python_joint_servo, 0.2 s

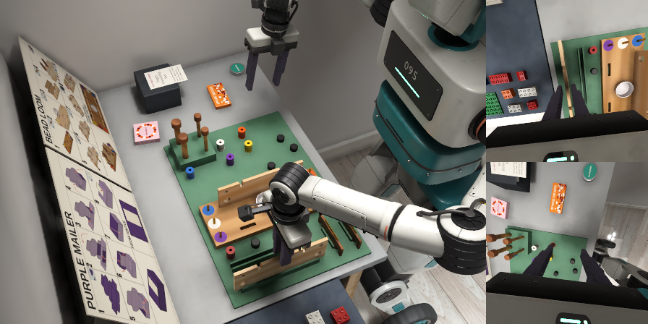R joints 113 77 -106 132 -88 86 -39, 363 -302 154, 15 2 -99, -99 -6 -15, 70. L joints 104 35 -110 93 -79 78 -122, 495 180 105, 0 0 -100, 7 -100 0, 22. Torso joints 325. Base. Camera 758 681 1114, -20 -60 -78, -95 32 0
right.servo_j([1.969, 1.340, -1.843, 2.299, -1.536, 1.500, -0.686])
right.gripper.move(0.070)
left.servo_j([1.812, 0.619, -1.927, 1.619, -1.381, 1.353, -2.124])
left.gripper.move(0.022)
torso.move(0.325)
base.move(0.000, 0.000, 0.000)

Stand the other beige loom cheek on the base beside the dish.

left.servo_j([1.781, 0.618, -1.937, 1.619, -1.407, 1.323, -2.118])
